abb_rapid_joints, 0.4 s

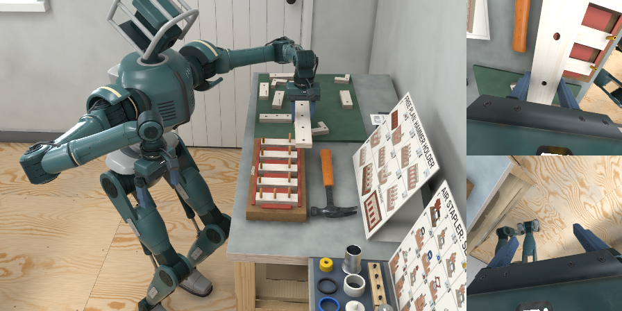R joints 111 78 -88 121 -74 107 -135, 344 -338 1042, 0 0 -100, 0 -100 0, 110. L joints 89 56 -72 106 93 -107 -10, 440 273 1012, 1 1 -100, -86 -51 -1, 52. Torso joints 354. Base. Camera 1162 -1087 1899, -50 66 -56, 81 59 -3
T_ROB_R: MoveAbsJ [111.0,77.8,-88.4,120.8,-74.5,106.6,-134.7], vmax, fine, tool0;
T_ROB_R: g_MoveTo 110.0;
T_ROB_L: MoveAbsJ [88.8,56.4,-71.7,105.7,93.2,-106.9,-9.6], vmax, fine, tool0;
T_ROB_L: g_MoveTo 51.5;
Set_torso [354.2];
Set_base [0.0,0.0,0.0];

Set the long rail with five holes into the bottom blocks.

T_ROB_R: MoveAbsJ [108.4,77.3,-83.9,120.1,-73.8,108.5,-134.4], vmax, fine, tool0;
T_ROB_L: MoveAbsJ [93.9,39.6,-77.4,97.7,94.4,-104.5,-1.0], vmax, fine, tool0;
T_ROB_L: g_MoveTo 41.7;
Set_torso [345.2];
